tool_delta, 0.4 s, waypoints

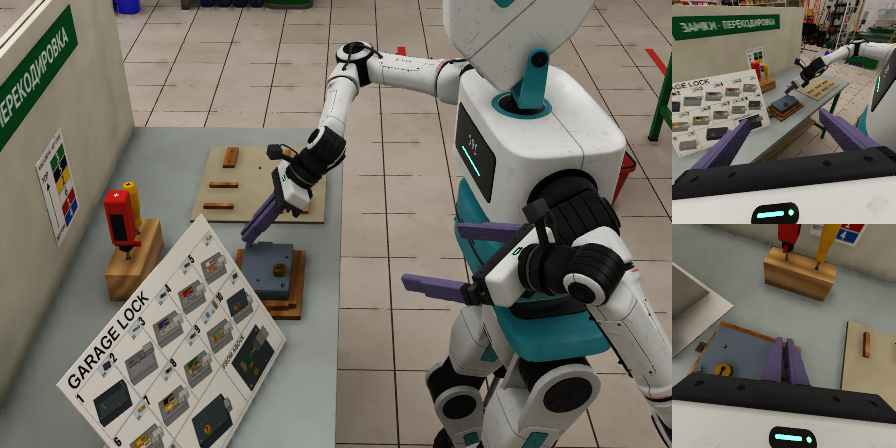R -183 969 1279, -63 76 -12, -18 0 98, 8. L 155 724 903, -64 41 65, 67 -13 74, 128. Base. Camera 1043, 0 59 81, 100 0 0

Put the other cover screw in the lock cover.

R495500507500500500492 L500500500 B500500500
